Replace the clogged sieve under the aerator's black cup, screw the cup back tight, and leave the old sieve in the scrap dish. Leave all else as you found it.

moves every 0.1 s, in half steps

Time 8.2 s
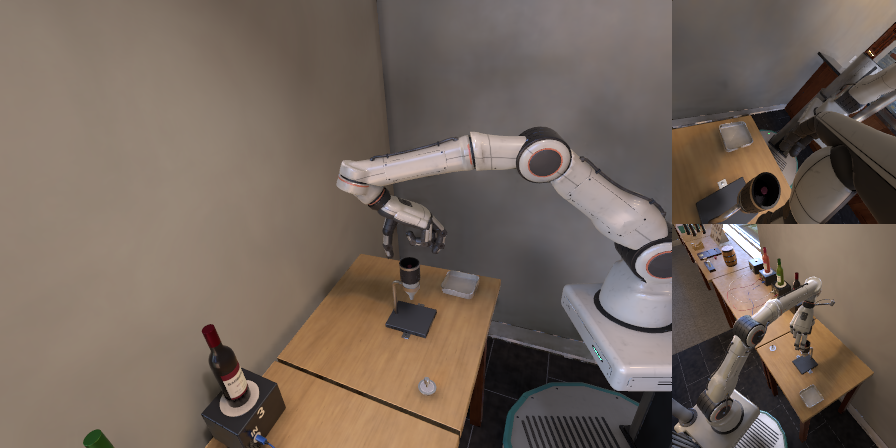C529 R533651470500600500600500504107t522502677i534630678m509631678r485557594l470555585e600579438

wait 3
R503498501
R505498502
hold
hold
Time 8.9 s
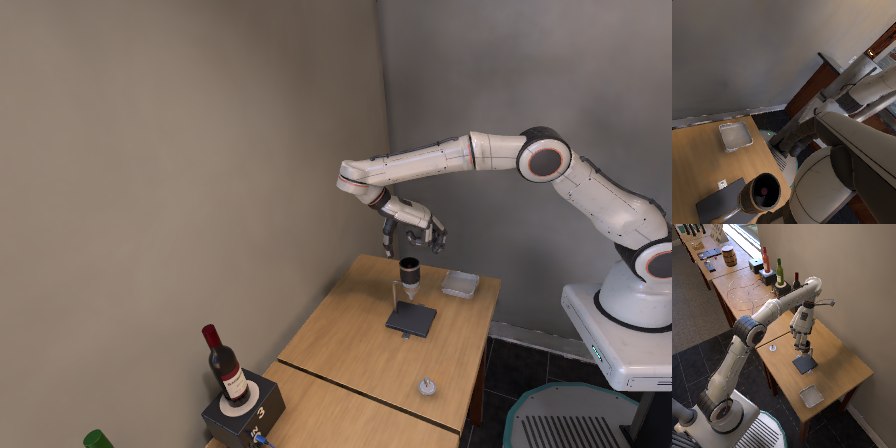C529 R533651471500600500600500504107t522502677i534630678m509631678r485557594l470555585e601579438

R502498499
hold
R500504500500502500500t500505500i500495500m500495500
R496514500500506500500
R491524500500514500500t500505500i500495500m500495500
R491534500500520500500t500505500i500495500m500495500
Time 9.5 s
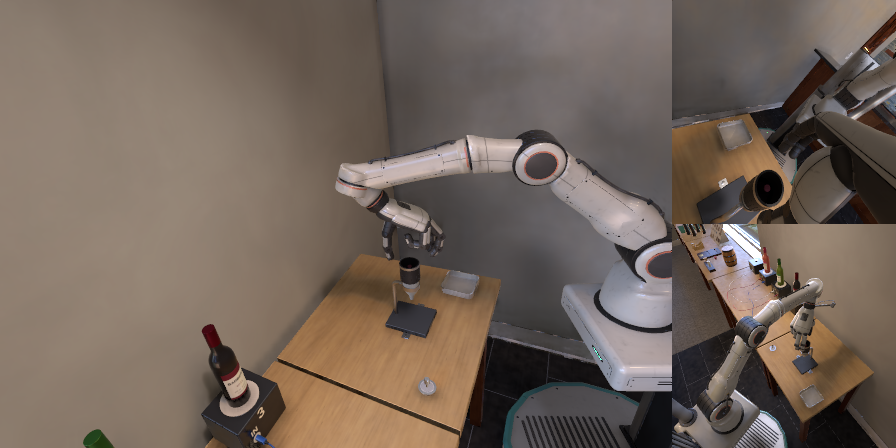C529 R532654470501600500600499498097t522507677i534625678m509626678r485557594l470555585e598581439

R494538501501522502500t499505500i500495500m500495500
R498540501499522503500t499505500i500495500m500495500
R500534500498520501500t500505500i500495500m500495500
R501528502498514501500t500504500i500495500m500495500
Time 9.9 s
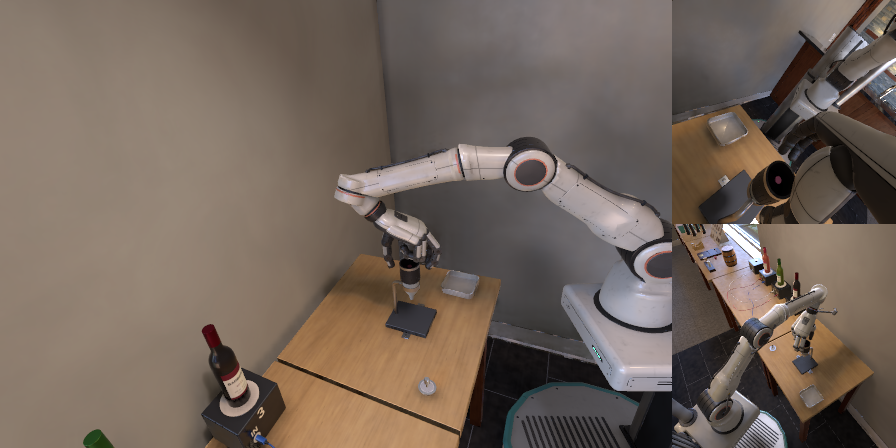C529 R531663471501600500598499482085t521513677i534619678m509619678r485557594l470555585e596585442

R502516499501508502500t500504500i500495500m500495500
R504506500501504502500t500504500i500495500m500495500
Rt500504500i500495500m500495500
Rt500504500i500495500m500495500
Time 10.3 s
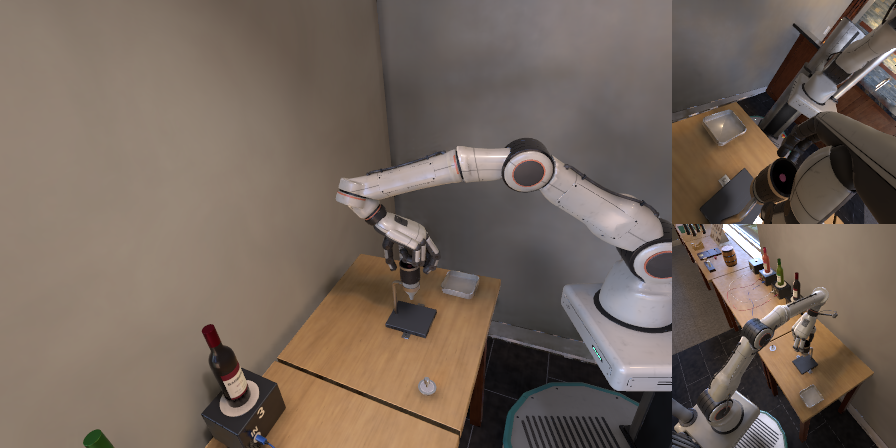C529 R531665471500600501597500478074t521518677i534612678m508613678r485557594l470555585e596585443

Rt500504500i500495500m500495500
Rt500504500i500495500m500495500
R502498499t500504500i500495500m500495500
Rt500504500i500495500m500495500
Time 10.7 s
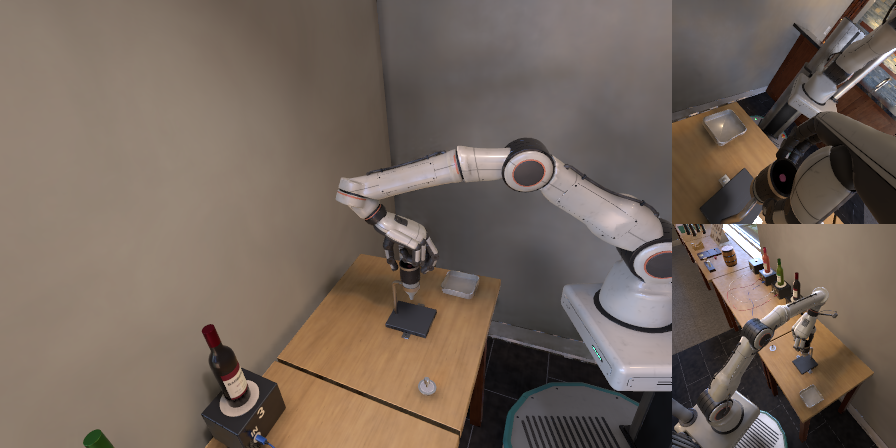C529 R531665471500600500598500478062t521523677i534606678m508606678r485557594l470555585e596585443

Rt500504500i500495500m501495500
Rt500504500i500495500m501495500
Rt500504500i500495500m500499500
Rt500505500i500499500
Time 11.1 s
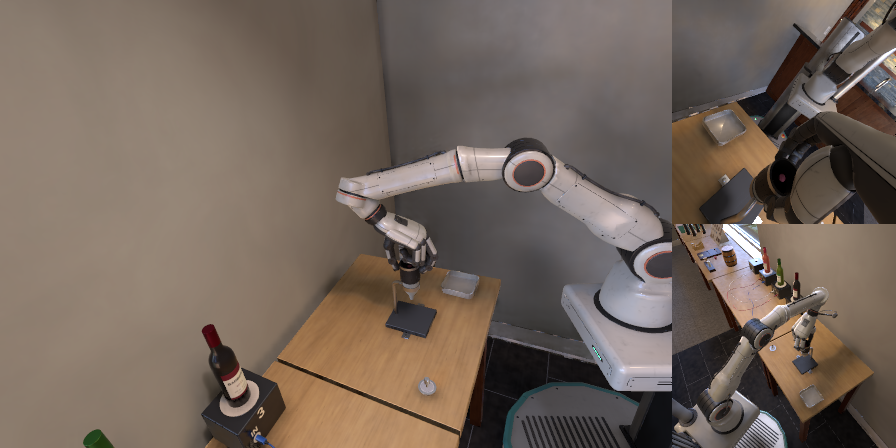C529 R531665471500600500598500478054t521527677i534601678m509603678r485557594l470555585e596585443

Rt501513498i499494499m499493498r500500498l500500499
Rt502527494i498486496m500485495r500500496l500500496
Rt503538489i498480494m500480493r500500496l501500496
Rt503537490i498481495r500500496l501501496
Rt503538489i498480495m499480493r500501496l501501496
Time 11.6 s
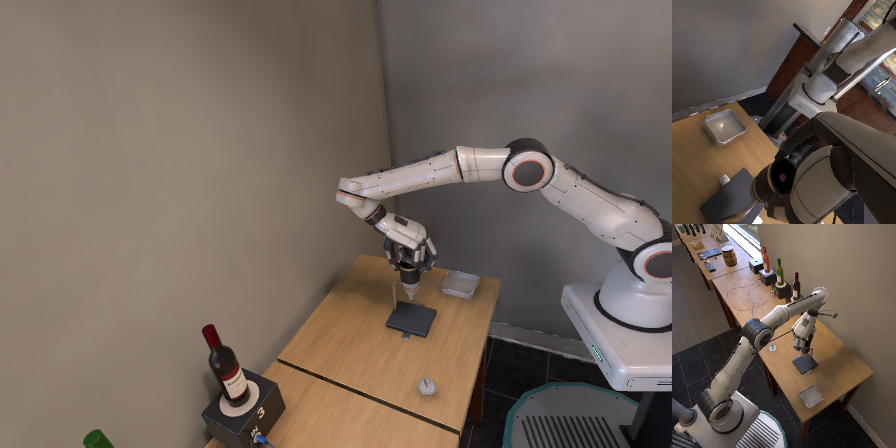C529 R531665471500600500597500478050t522529676i534599678m509601678r486557589l470556580e595586443

Rr500501496
Rr500501496l501501497
Rr500501496l500501497
R503498501500494500500
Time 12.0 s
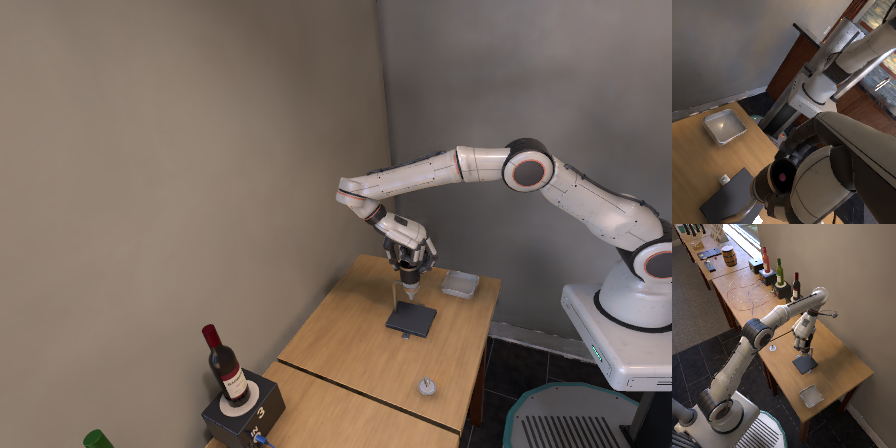C529 R531665471500600500597500478050t522530676i534599678m509601678r486557584l470557576e596585443

R503498501500482500500r500501496l500501497
R503498501500472500500
R503498501500468500500
R503498501500458500500t500538490i497479495m500481494r499502499l500501499
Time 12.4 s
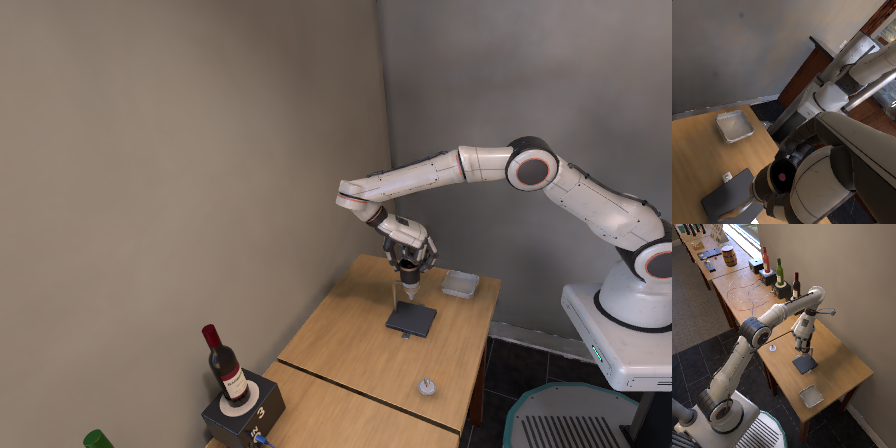C529 R531665470500600500600500495050t523529676i534600678m508601678r486558581l469558573e596584440

R501498502502442499500
R503496501502422499500
R503496501502406499500t501538489r500502499
R503496501502398499500
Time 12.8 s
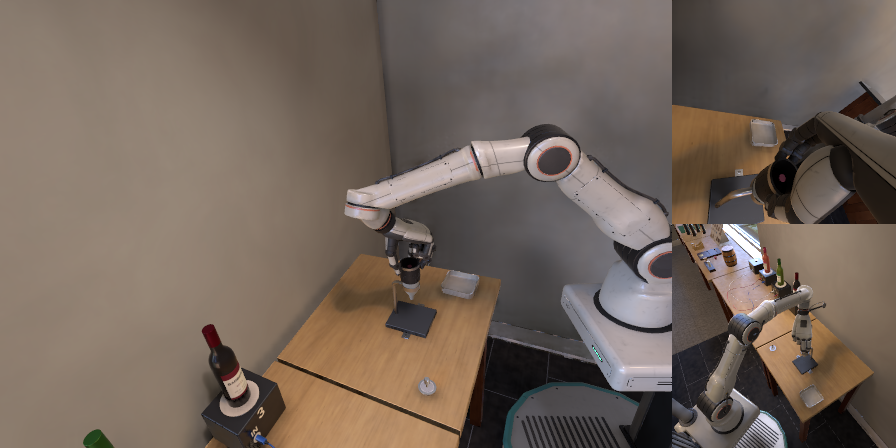C529 R531665471500600499587500549050t521529677i534599678m509601678r486560580l469559573e603575433

R502496499502394499500
R504496500502396499500
R504496500503398501500
R504496500501400502500
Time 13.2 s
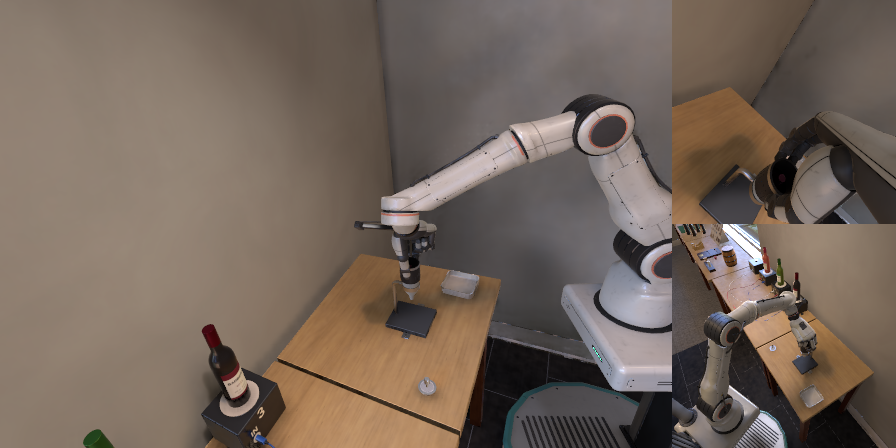C529 R530665471501600500526500597050t521529677i534598678m509600678r486561579l469559572e622561427

R504496500501402502500
R507498501501406502500
R507498501501410502500
R507498501501416502500
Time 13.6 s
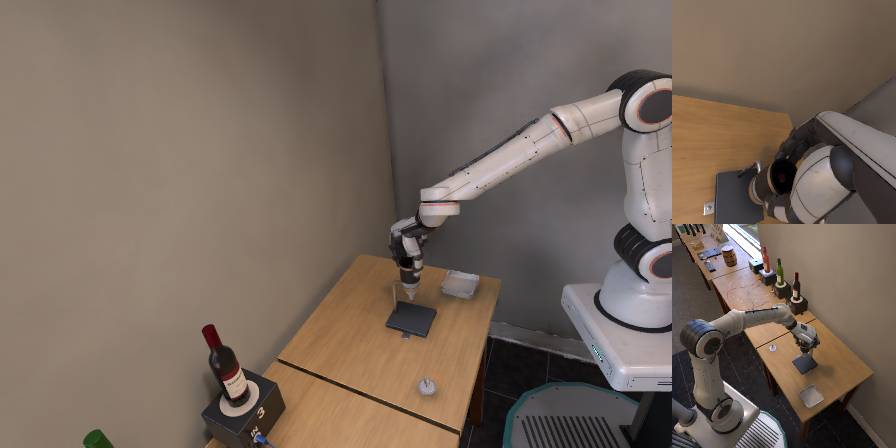C529 R530665470501600500455501589050t521529677i534599678m509601678r486561579l469559572e641554427

R508498502501428502500
R508498502499444503500
R508498502498456501500
R506498503498462501500
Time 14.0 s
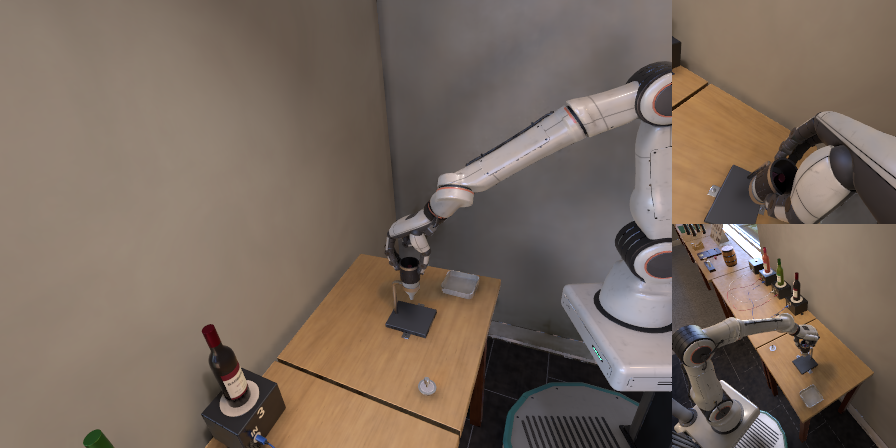C529 R530665470501600500419500559050t521530676i534599678m509601678r486561579l469559572e648553428

R506498503498466501500
R506498503498468501500
R506498503498468501500
R506498503498470501500
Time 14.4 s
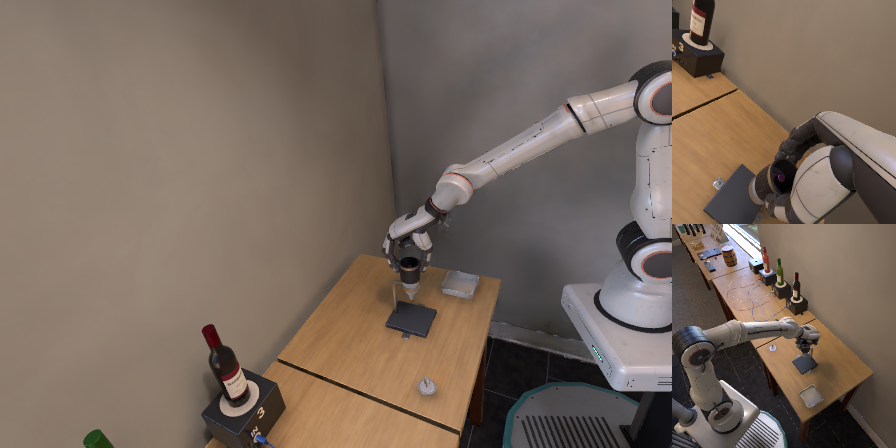C529 R530665470500600501407500536050t521530676i534599678m509601678r486561579l469559572e649553429

R506498503497472499500
R506498503497468499500
R506498503498464501500
R506498503498462501500
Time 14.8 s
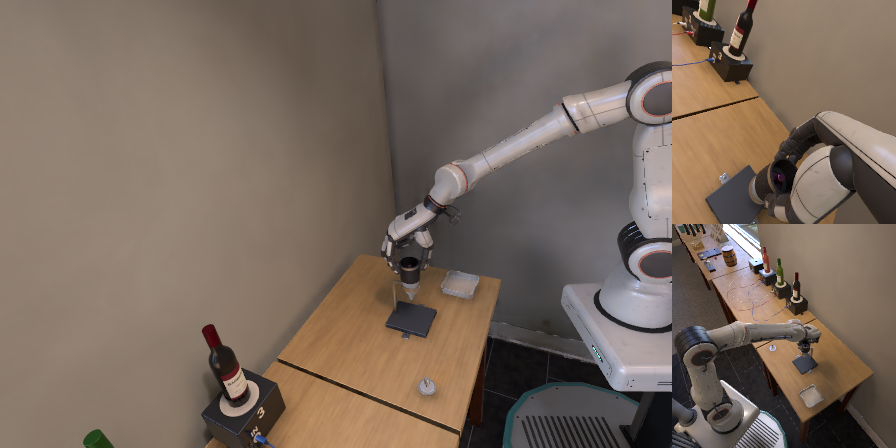C529 R530665470500600501401500512050t521530676i534600678m509601678r486561579l469559572e647553431

R505498504497458499500
R505498504497452499500
R505498504497442499500
R505498504499434498500
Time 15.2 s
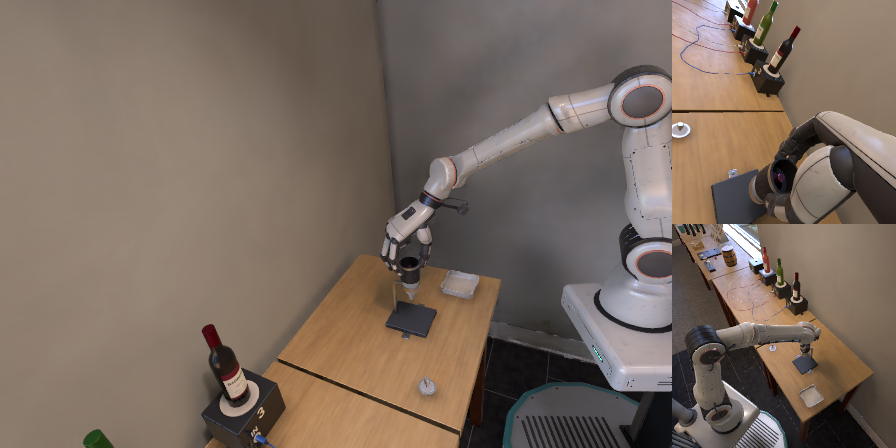C529 R530665470500600501403500475050t521530676i534600678m509601678r486561579l469559572e642555436

R505498504499424498500
R505498504497412499500
R503498505496406497500
R503496505498402497500
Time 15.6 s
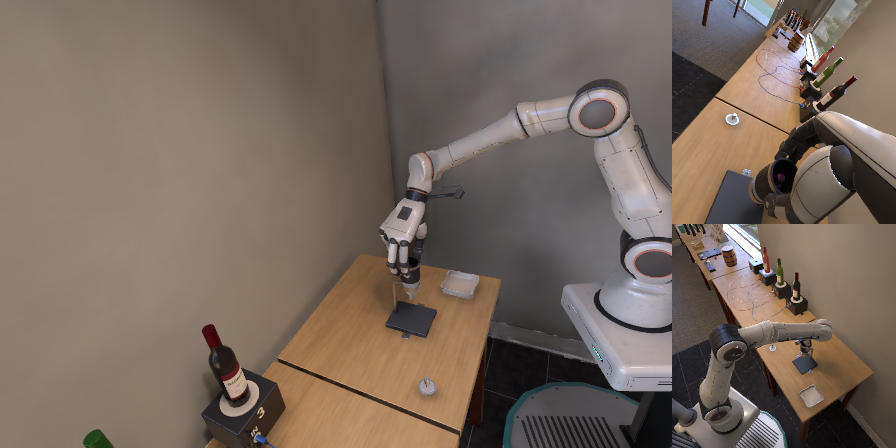C529 R531665470499600501438500422050t521530676i534599678m509601678r486561579l469559572e628562446

R503496505498404497500
R501496506498414497500
R500496504500432496500
R500496504500464496500
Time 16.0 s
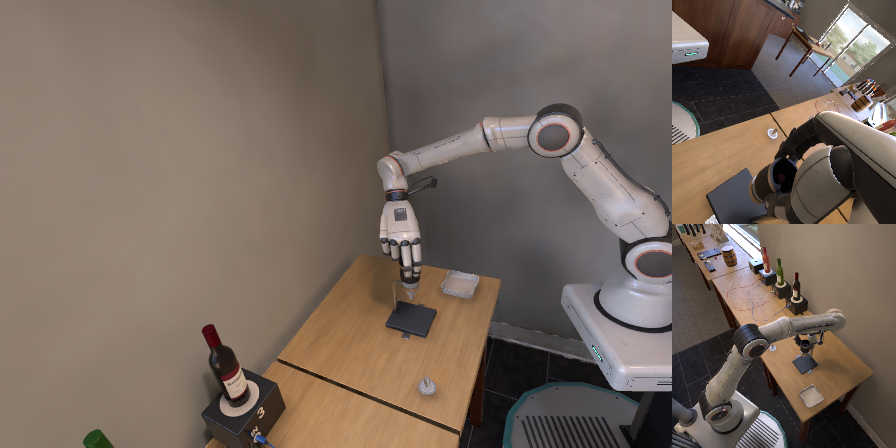C529 R531664470499600500498500400050t521530676i534600678m509602678r486561579l469559572e613572452

hold
hold
R501496502502500499500t503534491i497481495m499481494
Rt501515497i499491498m500491497
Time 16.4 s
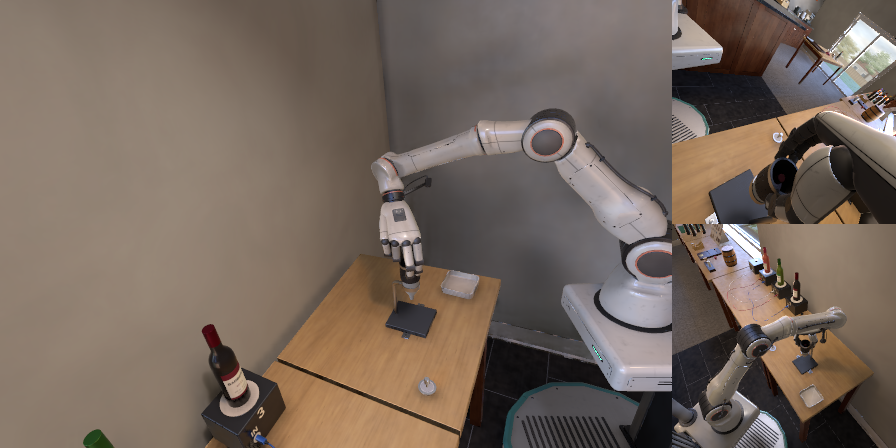C529 R531665470500600500503500400050t521530676i534599678m509601678r486561579l469559572e611574453

R502496503500498500500t500499500i500501500m501500500
Ri500501500m500501500
Rt500499500i500501500m500501500
R501498502500508500500t500498500i500501500m500501500
